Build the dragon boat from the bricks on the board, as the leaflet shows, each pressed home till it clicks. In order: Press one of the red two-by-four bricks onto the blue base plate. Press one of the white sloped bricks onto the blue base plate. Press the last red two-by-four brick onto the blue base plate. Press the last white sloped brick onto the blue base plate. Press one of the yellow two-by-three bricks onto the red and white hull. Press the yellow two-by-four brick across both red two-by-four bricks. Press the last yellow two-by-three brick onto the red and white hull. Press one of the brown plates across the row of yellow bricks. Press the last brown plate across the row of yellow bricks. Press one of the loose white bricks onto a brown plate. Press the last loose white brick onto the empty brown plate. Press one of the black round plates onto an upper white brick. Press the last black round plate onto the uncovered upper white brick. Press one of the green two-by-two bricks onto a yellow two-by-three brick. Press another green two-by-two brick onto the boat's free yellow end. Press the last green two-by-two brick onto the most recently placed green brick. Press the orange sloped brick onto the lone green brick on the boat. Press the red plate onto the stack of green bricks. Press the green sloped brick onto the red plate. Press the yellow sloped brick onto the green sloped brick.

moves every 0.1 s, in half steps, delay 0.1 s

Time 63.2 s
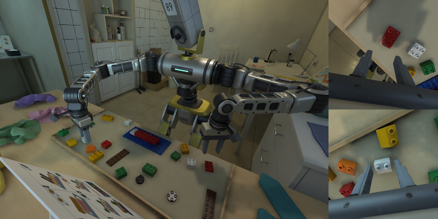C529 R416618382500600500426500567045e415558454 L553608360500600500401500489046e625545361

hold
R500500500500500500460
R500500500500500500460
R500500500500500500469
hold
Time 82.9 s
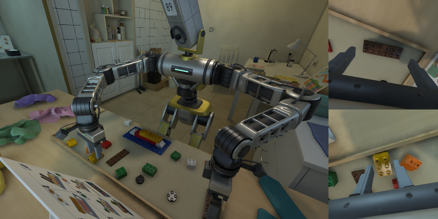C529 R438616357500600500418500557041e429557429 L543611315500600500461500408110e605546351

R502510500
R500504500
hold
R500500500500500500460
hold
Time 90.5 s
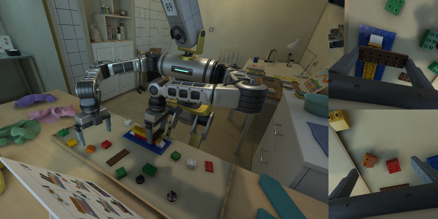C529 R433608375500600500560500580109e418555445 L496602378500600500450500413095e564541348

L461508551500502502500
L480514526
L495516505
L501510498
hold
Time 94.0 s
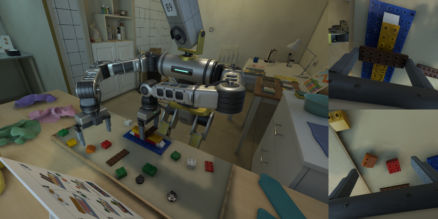C529 R433608375500600500560500580109e418556445 L489608387499600500448500414095e552544352

L500516500
L500520500
L500518500
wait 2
L500510500
L500502500500500500515
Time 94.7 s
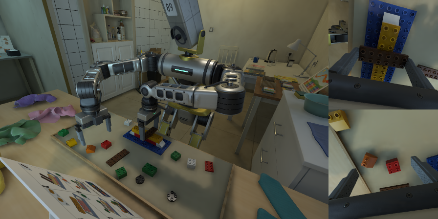C529 R433608375500600500560500580109e418556445 L489609387499600500448499414095e552545352

L500500500
hold
hold
R501500498 L500496500
R513502493 L502480500
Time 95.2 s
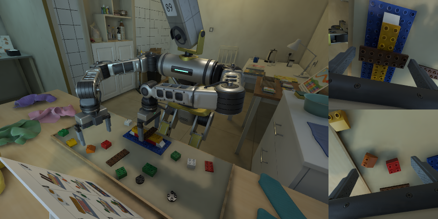C529 R433608375500600500560500580109e418556445 L489609387499600500448499414110e552545352

R525504485 L505466497500498498460
R541504475 L521470484501494498460
R556506468 L542484469502492500460
R570506460 L569500448500486500466
R574508457 L587508435500482500500
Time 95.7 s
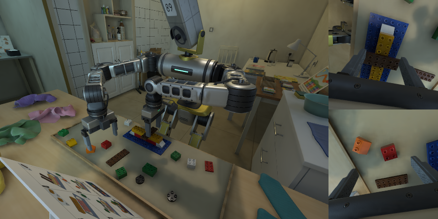C529 R444609368500600500560500580109e422556439 L496603382500600500453500412070e558542350

R566506461 L594514431500480500500
R552504470 L594518431500480498500e614500494
R534504479 L594520431500480498500
R521502486 L591520434500480500500
R511502493 L579518445500484498500
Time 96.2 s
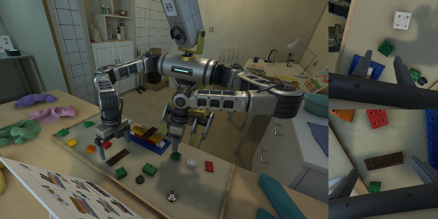C529 R458610360500600500560500580109e431557427 L521607363499600500470500404046e589543347

L561514456500488498500
L540510469500490500500
L524506482500494500500
L510502491
hold
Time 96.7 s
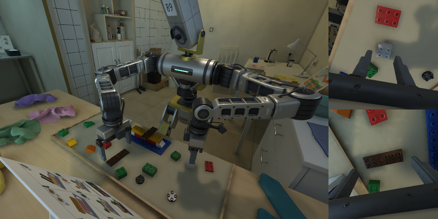C529 R459611359500600500560500580109e432557426 L534610353500600500479500402046e606545351

hold
L500500500
R500504500
R500526500
R500548500
R500546500500498500500
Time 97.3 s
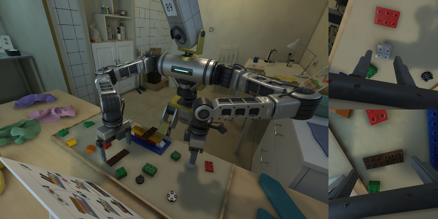C529 R459613359500600500560500580109e432558426 L534610353500600500479500402046e606545351

R500530500
R500514500
hold
hold
R500500500500500500460
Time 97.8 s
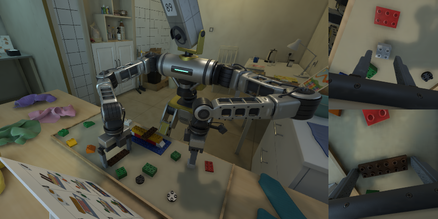C529 R459620359500600500559500581109e433562426 L534610353500600500479500402046e606545351

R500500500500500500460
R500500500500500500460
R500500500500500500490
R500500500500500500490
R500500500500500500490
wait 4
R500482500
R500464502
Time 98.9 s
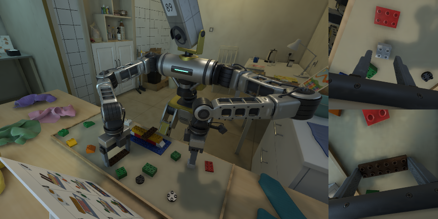C529 R459620359500600500559500581095e433562426 L534610353500600500479500402046e606545351

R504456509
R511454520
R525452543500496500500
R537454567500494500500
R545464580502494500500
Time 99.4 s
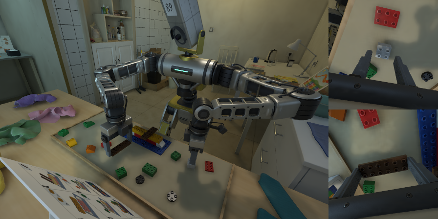C529 R462609364500600499558501582095e429557429 L534611353500600500479500402046e606545351

R547472583502494500500
R548482585502494500500
R547492583502494500500
R537502567502494500500
R526512547
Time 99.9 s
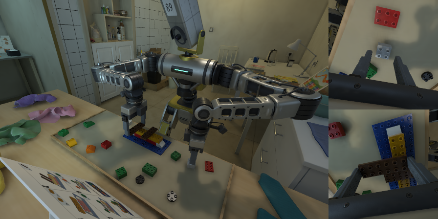C529 R475602387499600499553501585095e423556437 L534610353500600500479500402046e606545351

R515518525
R506518507
hold
R500504500
hold
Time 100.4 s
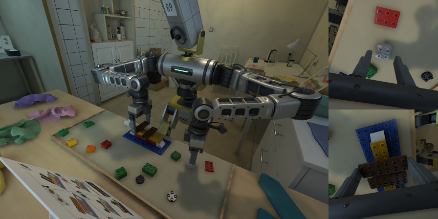C529 R479605393500600500552500586095e423558438 L534610353500600500479500402046e606545351

hold
hold
R500508500
R500516500500498498500
R500514500
R500510498
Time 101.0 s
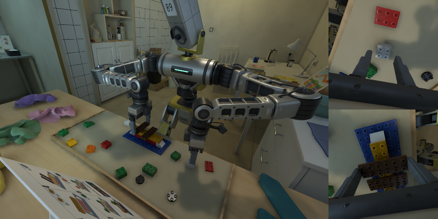C529 R479607393500600500551500586095e423559439 L534610353500600500479500402046e606545351

R500510498
R500514500
R500518500
R500520500
R500518500
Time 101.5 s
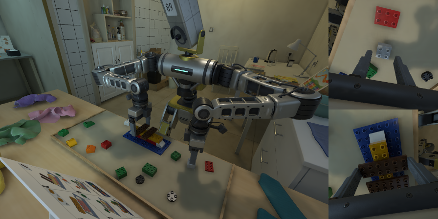C529 R479609393500600499551500586095e423560439 L534610353500600500479500402046e606545351

hold
hold
L500522498
L500540500
R500510500 L500540500
R500502500 L500530498
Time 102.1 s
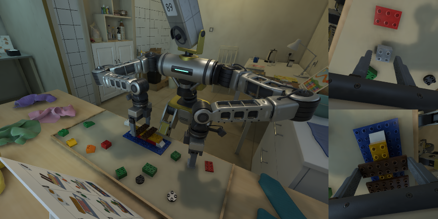C529 R479609393500600500551500586095e423560439 L534615353500600500479500402046e605547351

R500500500 L500516498
hold
hold
R500500500500500500515 L500500500500500500460
L500500500500500500460
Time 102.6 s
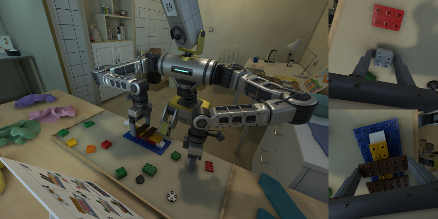C529 R479609393500600500551500586095e423560439 L534619353500600500479500402046e605549351

L500500500500500500466
hold
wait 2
R500480500 L500482500
R499464502500500500460 L497466503
R485468516500498500460 L484462512500502500500e486480493
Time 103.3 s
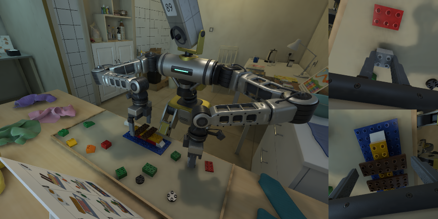C529 R478606393500600500551500586110e423559439 L534616353500600500479500402031e605548351

R467482533500496500460 L465466525500506500500e462480489
R447496550500494500472 L444466541500512498500e436482483
R434504566500492500500 L427466553500516500500e415486482
R428510574500492500500 L418468560500518500500e410484485
R428512574500492500500e471492614 L418472562500518500500
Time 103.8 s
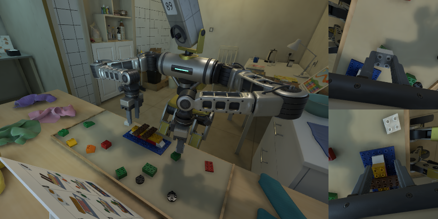C529 R466603406500600499546501589046e415556453 L520606364500600500470500405031e593544347

R427514572502492500500 L416474560500518500500
R429514569502492501500 L416476560500518502500
R441516560502492501500 L417482562502518501500
R454510547500494500500 L420484559500516502500
R467506531500496500500 L436494549500514500500
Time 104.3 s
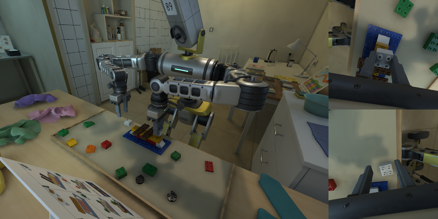C529 R448607424500600500539500592046e411553484 L497600381500600500454500411031e564539348

R480504519 L455506534500510500500
R492502508 L477514516
L493516504
L500510498500500502500
hold
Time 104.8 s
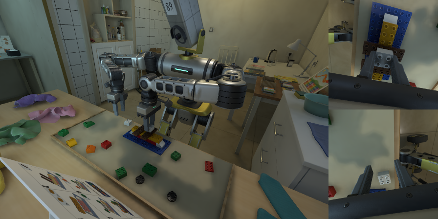C529 R444608428500600500538500592046e412552493 L489602387500600500449500414031e552541352

hold
hold
L500508500
L500516500500502500500
L500516500
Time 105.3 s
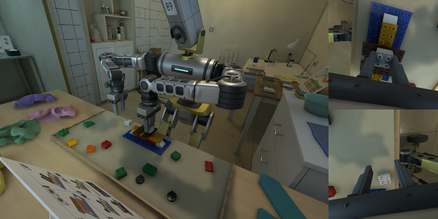C529 R444608428500600500538500592046e412552493 L489604387500600500448500414031e552541352

L500510500
L500510500
L500514500
L500518500
L500520500
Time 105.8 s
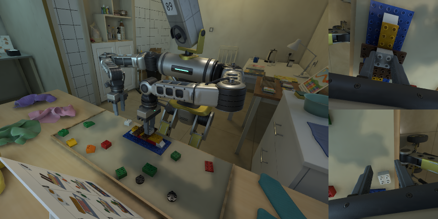C529 R444608428500600500538500592046e412552493 L489606387500600500448500415031e552543352

L500518500
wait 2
L500510500
L500502500502500500515
L500500500
hold
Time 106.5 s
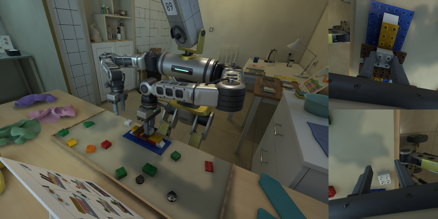C529 R444608428500600500538500592046e412552493 L489606387500600501448500415042e552543352

hold
L500496500
L500480500498500500500
R502502500 L503464495
R515504492 L508466475500504500500
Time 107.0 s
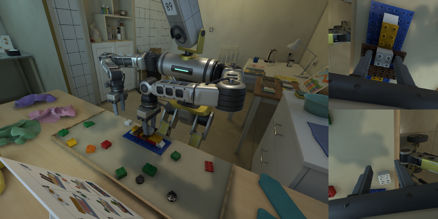C529 R444608428500600500538500592046e412552493 L489604387500600500448500415046e552542352

R531506482 L518478450500508498500
R545510472 L530492420500510500500
R552512468 L538504398500514500500
R543508475 L544516386500516500500
R529504484 L542520387500516500500
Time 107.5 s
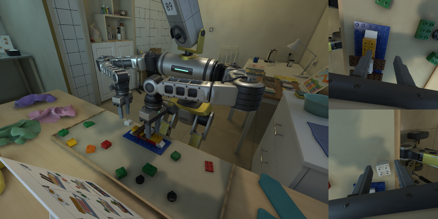C529 R453610422500600500538500592046e411556481 L495600370500600500441500419046e564540348

R515502492 L542522388500516500500
L542524387500518498500
L542526387498518499500
L539526393498516500500
L535524409500514500500
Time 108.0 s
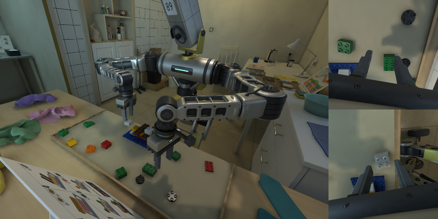C529 R457611420500600500538500592046e411557476 L507606338500600500429500430046e578545346

L527518427500510500500
L517512451498508500500
L511506470
L505504486
hold
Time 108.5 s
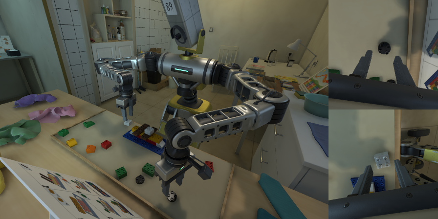C529 R457611420500600500538500592046e411557476 L513610321500600500423500436046e580547346

hold
hold
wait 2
L498500500
hold
hold
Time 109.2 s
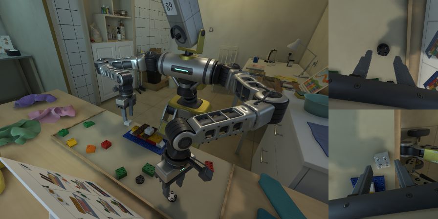C529 R457611420500600500538500592046e411557476 L513611320500600500423500436046e580547346

hold
R498520500500498500500
R498540499
R500540500
R500528500
R500516500
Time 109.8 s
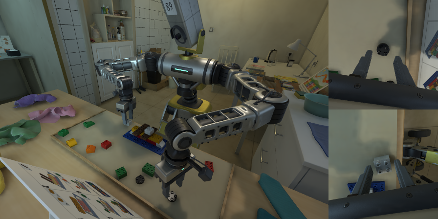C529 R457617420500600500538500593046e412560476 L513611320500600500423500436046e580547346

hold
hold
R500500500500500500460
R500500500500500500460
R500500500500500500470
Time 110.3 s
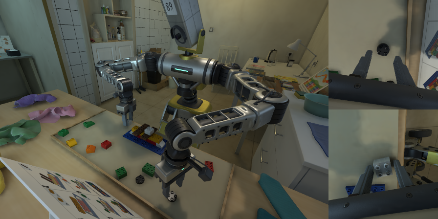C529 R457619420500600500538500593031e412560477 L513611320500600500423500436046e580547346

hold
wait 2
R500482500e498488499
R501464498e497482495
R513458484500502500500e498482474
R527460467500506500500e503492446
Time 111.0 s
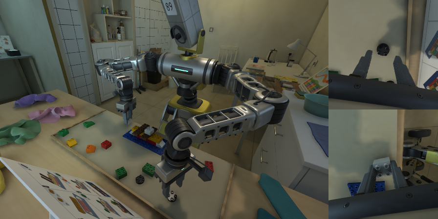C529 R457615420500600500538500593030e411558476 L513611320500600500423500436046e580548346

R544458444500510500500e511496413
R560454425500512500500 L500500500
R568456417500512500500
R568464419500512500500
R556480435498510500500
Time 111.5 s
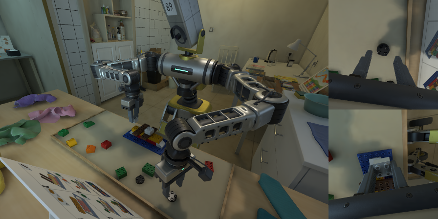C529 R470603404500600500546500589030e416556451 L513611320500600500423500436046e580548346

R538494453498508500500
R519508477
R504514493
R500512500
hold
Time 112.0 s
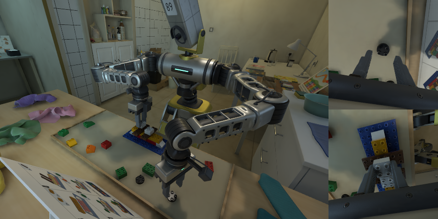C529 R479602393500600500551500586030e423556438 L513611320500600500423500436046e580548346

hold
hold
R500508500
R500516500500500498500
R500516500
R500510500
